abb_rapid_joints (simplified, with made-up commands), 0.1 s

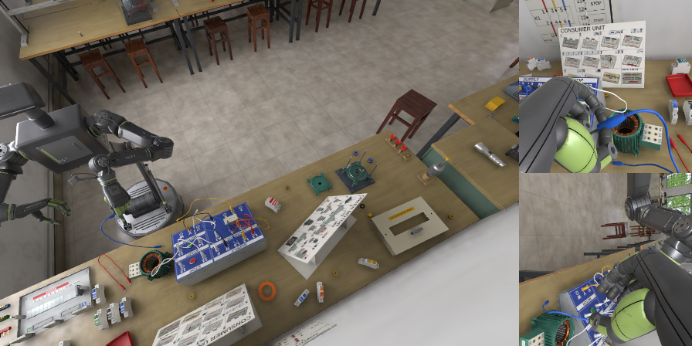R joints 76 26 -41 97 100 -87 -70, 473 -24 1146, 48 35 -81, -59 81 1, 25, tips 15 27 124, 21 66 126, 4 67 125, -13 67 122, -27 69 110. L joints 72 43 -46 115 45 -93 86, 551 168 1119, 31 -39 -87, -89 -44 -12, 0, tips 17 -38 105, 19 -58 107, 6 -45 63, -10 -43 56, -22 -41 51. Torso joints 409. Base. Camera 1133 583 2018, -48 19 -86, 44 90 -4
T_ROB_R: MoveAbsJ [76.4,26.5,-40.9,96.7,100.3,-86.6,-70.1], v10, fine, tool0;
T_ROB_R: g_MoveTo 24.8;
T_ROB_R: Set_thumb [14.8,26.9,124.5];
T_ROB_R: Set_index [20.9,66.5,125.6];
T_ROB_R: Set_middle [4.0,67.0,125.1];
T_ROB_R: Set_ring [-12.6,67.4,121.5];
T_ROB_R: Set_little [-27.4,69.5,109.6];
T_ROB_L: MoveAbsJ [71.7,42.7,-45.7,114.7,45.3,-93.2,86.1], v10, fine, tool0;
T_ROB_L: g_MoveTo 0.0;
T_ROB_L: Set_thumb [17.3,-37.9,105.1];
T_ROB_L: Set_index [19.4,-58.3,106.9];
T_ROB_L: Set_middle [6.5,-45.0,62.8];
T_ROB_L: Set_ring [-10.1,-43.2,55.9];
T_ROB_L: Set_little [-21.7,-41.4,51.0];
Set_torso [409.5];
Set_base [0.0,0.0,0.0];

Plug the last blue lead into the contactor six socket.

T_ROB_R: MoveAbsJ [76.3,26.5,-40.9,96.7,100.3,-86.5,-70.2], v10, fine, tool0;
T_ROB_R: g_MoveTo 25.0;
T_ROB_R: Set_thumb [14.9,26.7,124.5];
T_ROB_R: Set_index [20.9,66.7,125.6];
T_ROB_R: Set_middle [4.1,66.8,125.4];
T_ROB_R: Set_ring [-12.7,67.6,121.6];
T_ROB_R: Set_little [-27.3,69.3,109.6];
T_ROB_L: MoveAbsJ [77.5,39.1,-41.6,112.9,47.5,-96.4,90.6], v400, fine, tool0;
T_ROB_L: Set_thumb [18.8,-46.0,100.6];
T_ROB_L: Set_index [20.4,-49.6,102.4];
T_ROB_L: Set_middle [6.5,-44.3,63.1];
T_ROB_L: Set_ring [-10.2,-43.5,55.7];
T_ROB_L: Set_little [-21.3,-41.4,51.0];
Set_torso [410.4];
Set_base [0.0,0.1,0.0];
